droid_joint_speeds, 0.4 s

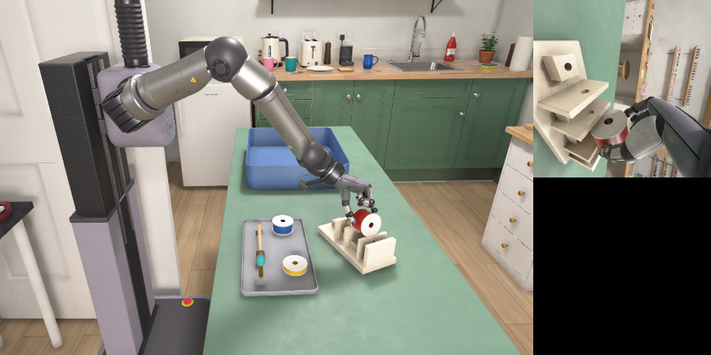R joints 122 17 8 90 34 27 -95, 631 -269 106, 26 -60 -76, 92 39 0, 34, tips 13 8 105, 13 70 105, 5 38 53, -8 36 47. Torso joints 781. Base. Camera 385 -1049 583, 1 90 -43, 100 -2 -1

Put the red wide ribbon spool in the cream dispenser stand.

[-0.12, 0.07, 0.03, -0.13, -0.03, -0.14, 0.03, 0.77, 0.000, 0.000, 0.000, 0.000, 0.000, 0.000, 0.000, 0.000, 0.000, 0.000, 0.000, 0.000, 0.000, 0.000, 0.000, 0.000]
